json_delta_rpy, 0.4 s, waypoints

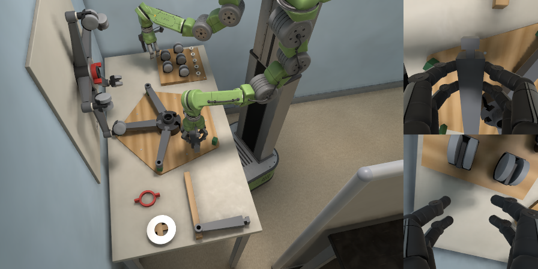R 343 -492 103, 0 0 -100, -1 100 0, 61, tips 19 -38 146, 18 39 146, -18 39 146, -18 -38 146. L 424 124 103, 0 1 -100, 95 -32 0, 33, tips 18 24 146, 18 -25 146, -18 -23 146, -18 24 146. Base. Camera 803 806 1259, -30 -48 -82, -86 52 1

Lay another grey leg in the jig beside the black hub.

{"right": {"position": {"x": -0.1, "y": 0.1, "z": 0.1}, "thumb": {"thumb_x": 0.0, "thumb_y": 0.1, "thumb_z": 0.0}, "index": {"index_x": 0.0, "index_y": -0.2, "index_z": 0.0}, "middle": {"middle_x": 0.0, "middle_y": -0.3, "middle_z": 0.0}, "ring": {"ring_x": 0.0, "ring_y": 0.3, "ring_z": 0.0}}, "left": {"position": {"x": -24.9, "y": -104.4, "z": 12.8}, "rotation": {"roll": -0.7, "pitch": 0.3, "yaw": -28.8}, "grip": 0.15, "thumb": {"thumb_x": 0.0, "thumb_y": -43.3, "thumb_z": -26.7}, "index": {"index_x": 0.0, "index_y": 56.9, "index_z": -42.5}, "middle": {"middle_x": 0.0, "middle_y": 53.0, "middle_z": -40.2}, "ring": {"ring_x": 0.0, "ring_y": -54.4, "ring_z": -41.2}}, "base": {"forward": 0.1, "left": 0.0, "turn_left": 0.0}}
